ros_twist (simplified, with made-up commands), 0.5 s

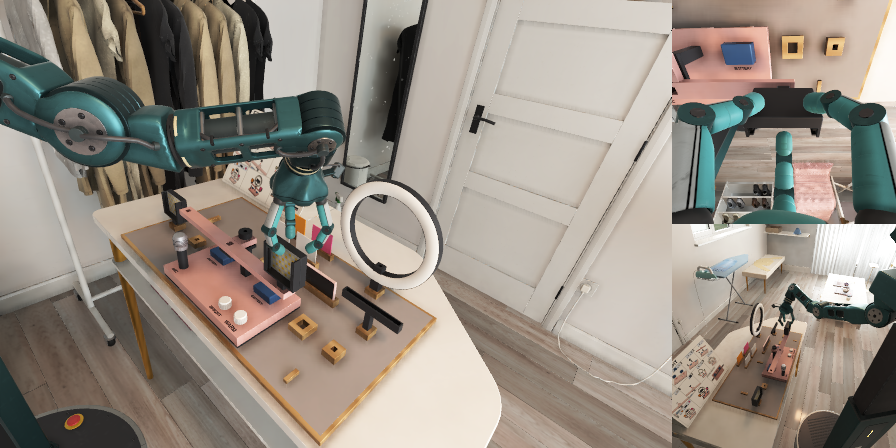R 561 284 243, -2 -2 -100, 54 -84 1, 44, tips 0 -31 152, 26 15 152, -26 15 152. Base. Camera 739 -209 595, -18 84 -51, 96 27 11

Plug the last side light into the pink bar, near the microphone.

twist: {linear: {x: -0.084, y: 0.088, z: 0.050}, angular: {x: -0.03, y: 0.05, z: -0.07}}
gripper: {position: 0.044}
thumb: {thumb_x: 0.000, thumb_y: 0.000, thumb_z: 0.000}
index: {index_x: 0.000, index_y: 0.000, index_z: 0.000}
middle: {middle_x: 0.000, middle_y: 0.000, middle_z: 0.000}
cmd_vel: {linear: {x: 0.000, y: 0.000}, angular: {z: 0.000}}
